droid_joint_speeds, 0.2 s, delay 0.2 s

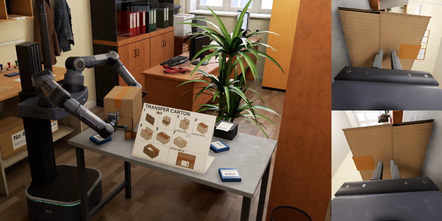R joints 43 77 31 75 27 75 -44, 491 -119 115, -9 100 0, 0 0 -100, 20. L joints 62 74 40 82 20 72 -43, 462 203 117, 9 -100 0, 0 0 100, 20. Torso joints 562. Base. Camera 1214 -1929 932, -21 90 -37, 97 23 2

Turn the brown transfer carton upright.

[-0.03, 0.01, 0.01, 0.06, 0.02, -0.08, -0.02, 0.82, -0.03, 0.02, 0.01, 0.06, 0.02, -0.09, -0.01, 0.81, 0.000, 0.000, 0.000, 0.00]
